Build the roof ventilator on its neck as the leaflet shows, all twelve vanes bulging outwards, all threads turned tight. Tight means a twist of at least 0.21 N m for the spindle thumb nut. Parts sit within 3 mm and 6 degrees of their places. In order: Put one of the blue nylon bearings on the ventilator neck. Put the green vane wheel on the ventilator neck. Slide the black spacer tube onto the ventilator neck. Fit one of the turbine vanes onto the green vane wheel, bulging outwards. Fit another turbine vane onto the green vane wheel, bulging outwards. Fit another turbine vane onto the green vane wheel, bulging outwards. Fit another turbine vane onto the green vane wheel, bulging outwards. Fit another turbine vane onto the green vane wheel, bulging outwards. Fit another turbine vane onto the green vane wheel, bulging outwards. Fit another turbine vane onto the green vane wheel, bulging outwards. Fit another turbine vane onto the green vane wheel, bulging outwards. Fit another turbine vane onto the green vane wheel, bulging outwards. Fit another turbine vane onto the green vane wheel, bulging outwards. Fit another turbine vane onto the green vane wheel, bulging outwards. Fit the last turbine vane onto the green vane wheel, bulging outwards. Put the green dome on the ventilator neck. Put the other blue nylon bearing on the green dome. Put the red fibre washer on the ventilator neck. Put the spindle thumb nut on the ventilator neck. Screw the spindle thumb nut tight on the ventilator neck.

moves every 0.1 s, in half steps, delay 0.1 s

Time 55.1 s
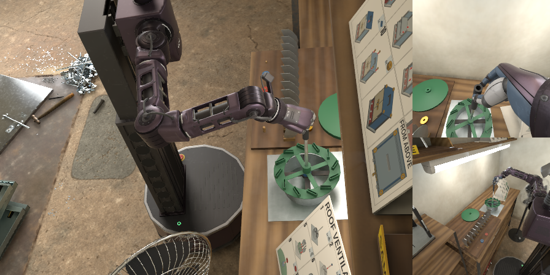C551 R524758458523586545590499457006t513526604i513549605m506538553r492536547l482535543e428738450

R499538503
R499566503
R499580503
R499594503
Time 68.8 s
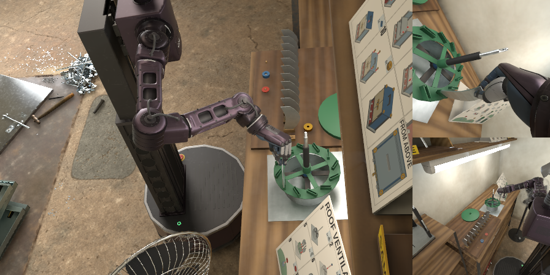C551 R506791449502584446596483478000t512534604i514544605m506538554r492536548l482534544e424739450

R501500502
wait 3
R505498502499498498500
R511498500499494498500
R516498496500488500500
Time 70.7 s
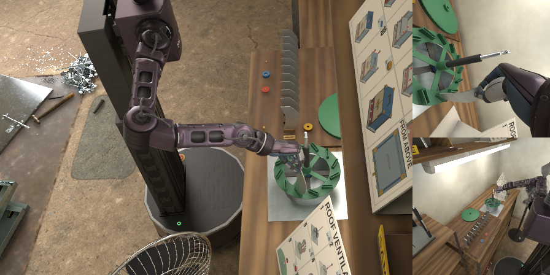C551 R517792442533584457591483537000t512534604i514544605m506538554r492536548l482534544e419736450

R510498498500482500500
hold
R501500502t503506498i501494498
R499500503500498500500t501502499i500498499
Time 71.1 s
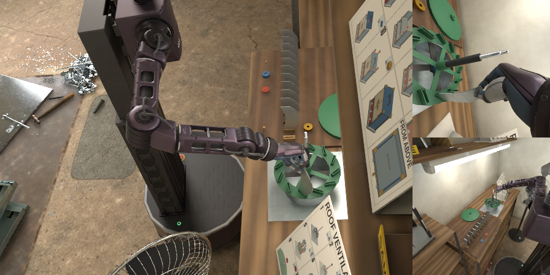C551 R519791441539584461586483548000t512534604i514544605m506538554r492536548l482534544e420736450

Rt500499500i500501500
Rt500497500i500503500
Rt500495500i499505500
Rt500491500i499509499m500499503r500500501l500500501
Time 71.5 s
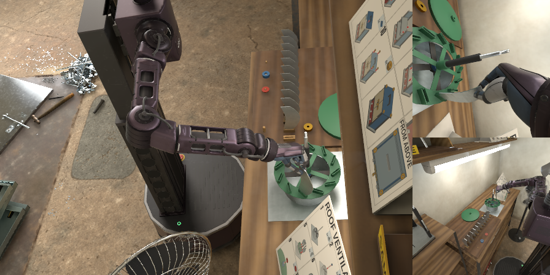C551 R519791441539584462585483549000t512532604i514545606m506538554r492536548l482534544e420736450

Rt500494500i499507500m500500503r500497503
Rt500497500m500501504r500498505l500499505
Rm500499505
Rm500499503r500500503
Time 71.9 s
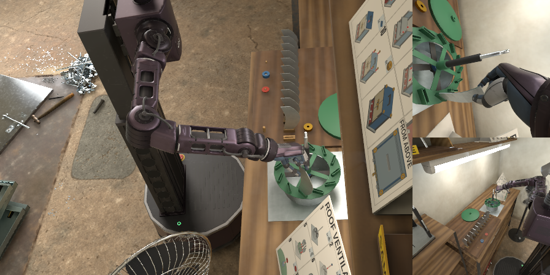C551 R519791441539584462586483549008t512525604i513553605m506538558r492533551l482534546e420736450

Rm500499503
Rr500500502l501500501
R500496504
R500482504
R499464509t500499500i500501500
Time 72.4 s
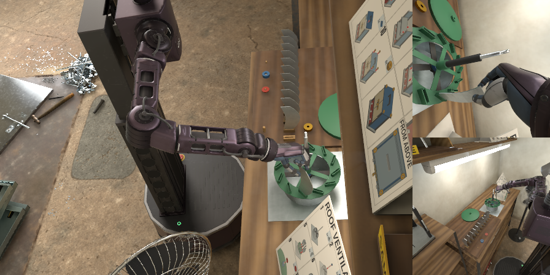C551 R519791441539584462586483549008t512525604i513554605m506536562r492534555l482533550e420736450

R490452523498492501500e477494500
R477450545497480503500
R469454574495468504500
R468460594493462505500
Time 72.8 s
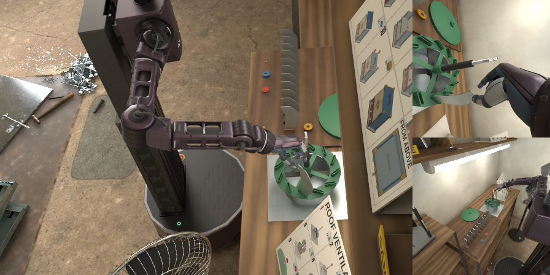C551 R517784444540584463583484553009t512524604i513555605m506536562r492534555l482533550e417735450

R477474595493464505500
R487488582496470506500
R495500571498476505500
R498506572498474505500
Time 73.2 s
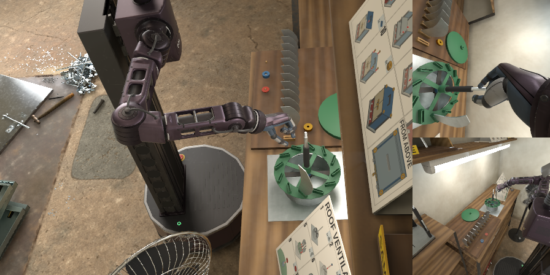C551 R512778461545584469570489571009t512524604i513555605m506536562r492534555l482533550e413733450

R500518590495468504500
R502532611496460506500
R505546624494456507500
R507556630494454507500
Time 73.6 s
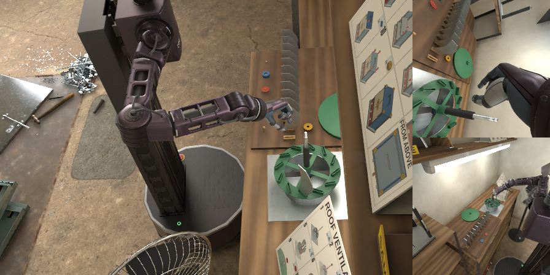C551 R512781477548584476554493584009t512524604i513555605m506536562r492534555l482533550e417734450

R507562630496454506500
R505564624496454506500
R506560609496460506500
R505552590495466504500
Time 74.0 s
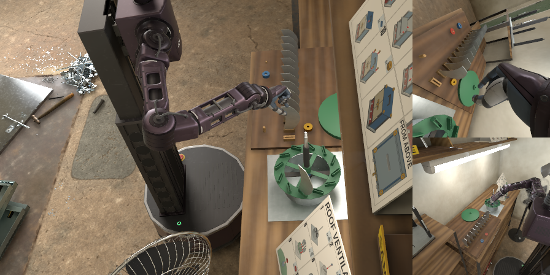C551 R514793501550586488527498596009t512524604i513555605m506536562r492534555l482533550e432742451

R503540559499478503500
R500530532
R498520511500498500500
R498510507
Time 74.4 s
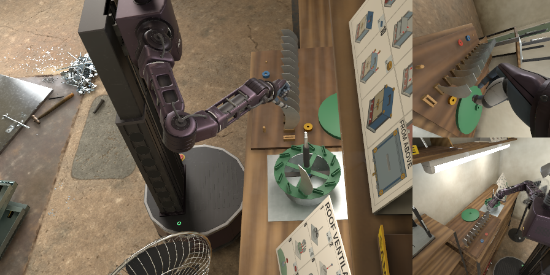C551 R514801514550587495510500599009t512524604i513555605m506536562r492534555l482533550e441749453

hold
hold
hold
R502514499
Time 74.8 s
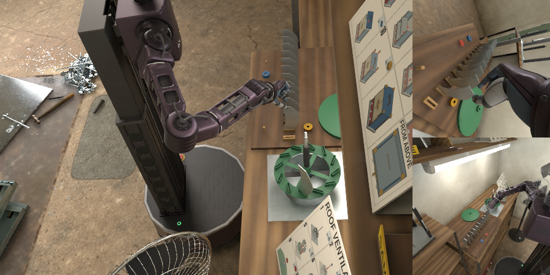C551 R514803515550587495510500599009t512524604i513555605m506536562r492534555l482533550e442750453

R504528499t500505500i500495500
R502536499
R501532502500498500500i500494500
R499522503t501504500i501494500
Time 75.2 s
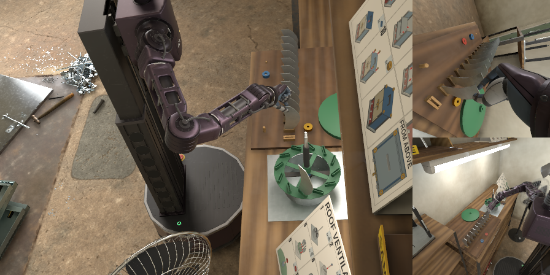C551 R515808514550587495510500599003t512528604i513550606m506536562r492534555l482533550e442752454

R499510503t500504500i501494500
Rt500504500i501494499
Rt500504500
Rt500502500i500499500
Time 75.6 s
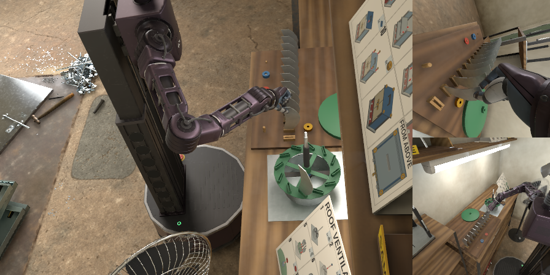C551 R515810514550587496510500600000t513531605i514544606m506536562r492534555l482533550e443753454

Rt501504498i501495498m500500499
Rt501507497i502491497m500500497r500500498l500500498
Ri501492497
Rm500500497r500500497l500500498
Rm500500497l500500498
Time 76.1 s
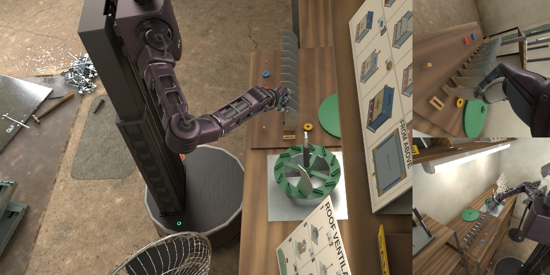C551 R515810514550587496510500600000t513533604i515543605m506537560r492534554l482533549e443753454

Rr500500498
Rm500500497r500500498l500500498
hold
R499490503
R499472503m500501499r500501498l500501498
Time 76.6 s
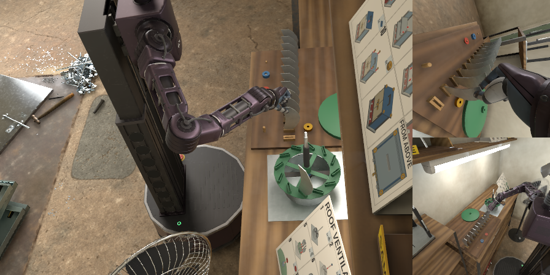C551 R515810514550587496510500600000t513532604i514543605m506537555r492533550l482533546e443753454

R495456493500506500500
R486448480502514499500
R475440456504528499500
R461430433504540499500r500501499
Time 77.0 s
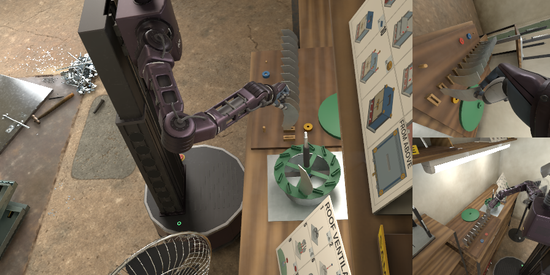C551 R513802511550587493516499599000t513532604i514543605m506538555r492534549l482534544e440749453

R452426414506550498500
R449430402505556496500e383432492
R452442392504558494500e384440504
R455452384502558495500
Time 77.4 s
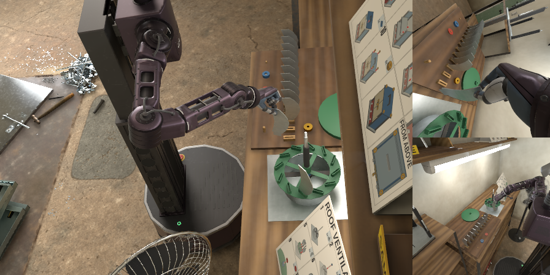C551 R505788494547586480547495588000t513533604i514543605m506538554r492535548l482534544e422737450

R459464387500554496500
R466474400500546496500
R473482414499540496500
R478488427499534498500
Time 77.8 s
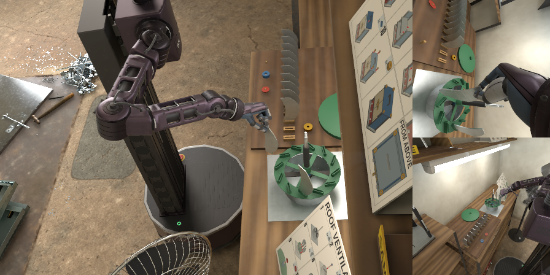C551 R497782472541585466573492567000t513533604i514543605m506538554r492535548l482534544e403728453

R482490426499534498500
R482488408499542496500e468506510
R491490394499552496500e480520503
R506496395501556497500
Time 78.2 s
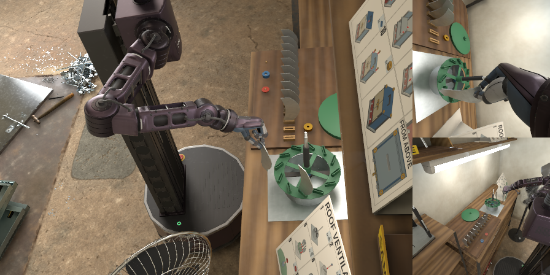C551 R493779455532584456588490547000t513533604i514543605m506538554r492535548l482534544e396727455

R534508416502552499500
R564518443503548501500
R579524478503538501500
R578522506503528501500
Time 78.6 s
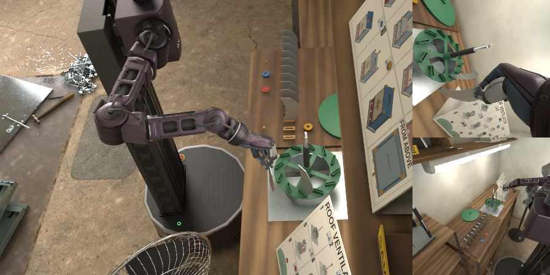C551 R499781440516585450598489514000t513533604i514543605m506538554r492535548l482534544e401732453

R558518527501518502500
R533512536
R516506535
R504502522
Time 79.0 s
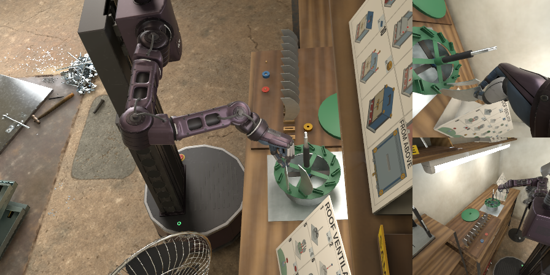C551 R509785444510586449599490504000t513533604i514543605m506538554r492535548l482534544e416737450

R502500512
hold
hold
hold
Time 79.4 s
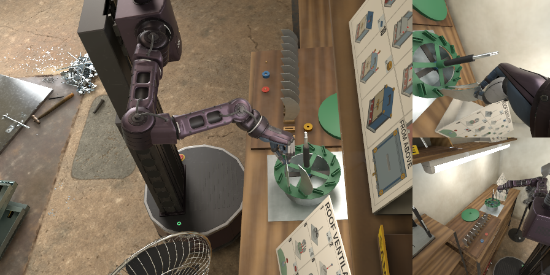C551 R509785445510586449599490504000t513533604i514543605m506538554r492535548l482534544e417737450

hold
hold
R502504499500498500500
R505510496
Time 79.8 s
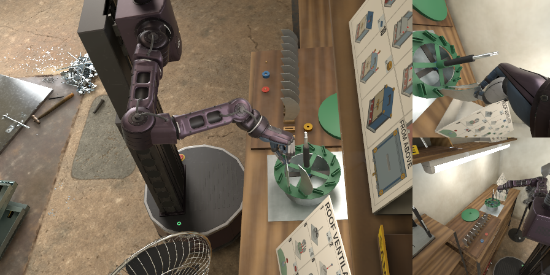C551 R509785446510586449599490504000t513533604i514543605m506538554r492535548l482534544e417737450

R505512496500498500500
R504510499
R501508502
R500508504
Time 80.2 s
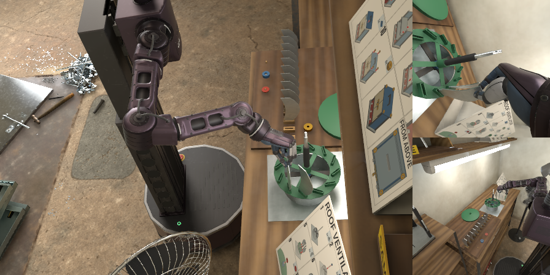C551 R510787445511586450599490505000t513533604i514543605m506538554r492535548l482534544e418737450

R499510503
R499512503499500498500
R499512503
R498512505497498499500
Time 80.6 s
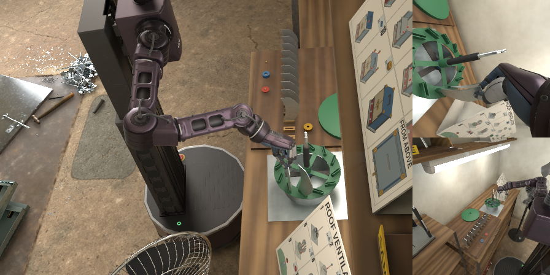C551 R510789445511586450599490505000t513533604i514543605m506538554r492535548l482534544e418738450

R498510505497500499500
R498508505497500499500
hold
hold
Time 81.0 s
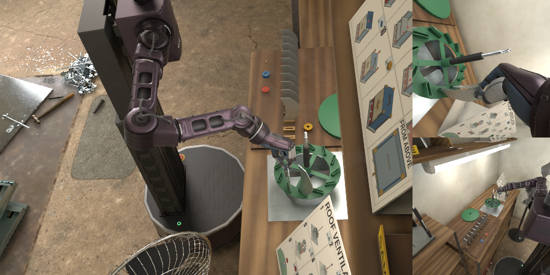C551 R509791445512585448599489505000t513533604i514543605m506538554r492535548l482534544e418738450

R501500502
hold
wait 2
R505500502499498498500
R513500499499494498500
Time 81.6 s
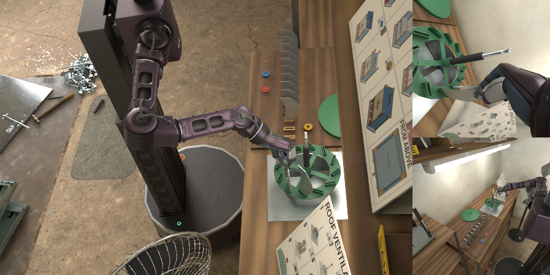C551 R510792445512585448599489505000t513533604i514543605m506538554r492535548l482534544e419738450

R518500497500486500500
R519498495500478500500
R519500493500470500500
R518500491500466500500
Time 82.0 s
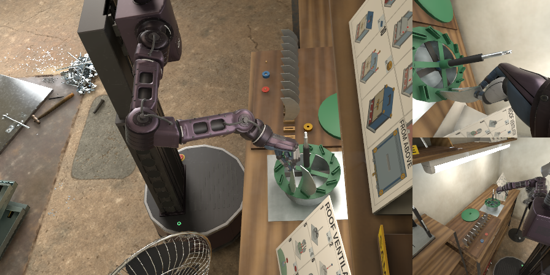C551 R513792444518585450598489516000t512533604i514543605m506538554r492535548l482534544e419738450

R518500491500462500500
R520500490500462500500
R522500489500464500500
R521500492500466500500
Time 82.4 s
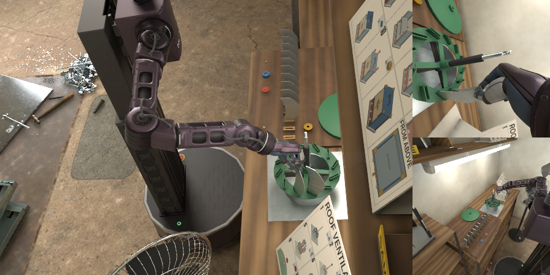C551 R517792442529585456591489539000t512532604i514543605m506538554r492535548l482534544e419737450

R516500496500472500500
R513500499499480498500
R507498502499488498500
Rt501506498i501495498
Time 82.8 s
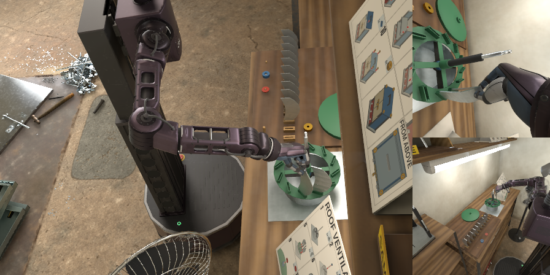C551 R520792441537585461584488553000t512532604i514543605m506538554r492535548l482534544e422738450

Rt500502500i500498500
R499500503t500499500i500501500
Rt500497500i500503500
Rt500495500i499505500
